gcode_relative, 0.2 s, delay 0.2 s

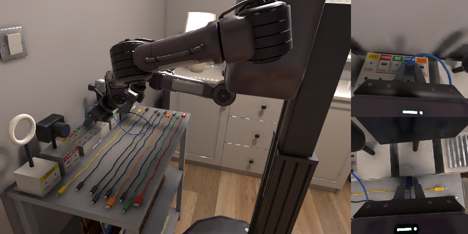R 586 -226 51, 42 0 -91, -1 -100 0, 23. L 670 -30 70, 70 -1 -71, -1 -100 0, 23. Base. Camera 125 759 567, 19 -87 -45, -97 -24 5

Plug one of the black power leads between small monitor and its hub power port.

T1 G91 G1 X-5.2 Y-0.3 Z7.8
T2 G91 G1 X-11.9 Y0.0 Z12.8
